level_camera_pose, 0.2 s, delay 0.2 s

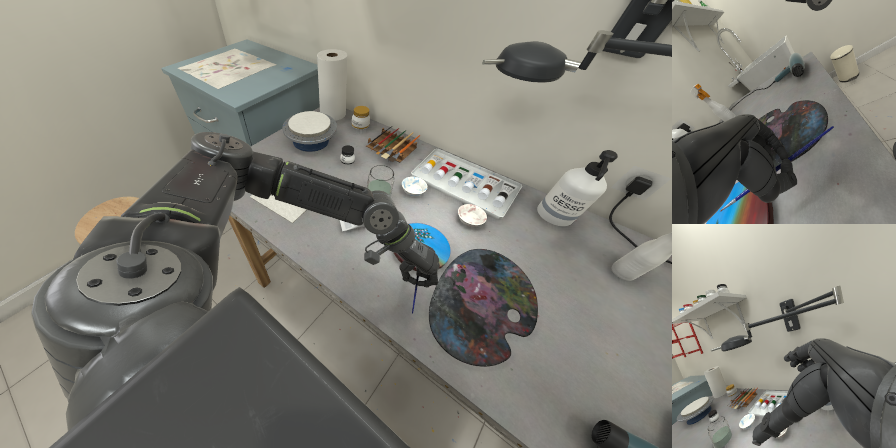R 432 239 209, -59 42 69, 63 -29 72, 81, tips 13 -10 103, 18 89 104, 3 90 105, -11 90 102, -24 88 86. L 180 556 282, 7 99 -15, -94 12 33, 0, tips 15 -31 91, 16 -43 92, 5 -37 55, -8 -35 48, -18 -34 44. Camera 620, 0 77 63, 100 0 0
R608560302441542569563471572081t500500500i500500500m500500500r500500500l500500500 L545639320507599485406512533000t500500500i500500500m500500500r500500500l500500500

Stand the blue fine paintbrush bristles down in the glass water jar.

L545628334522592467403524503000t501497498i501504498r500501501
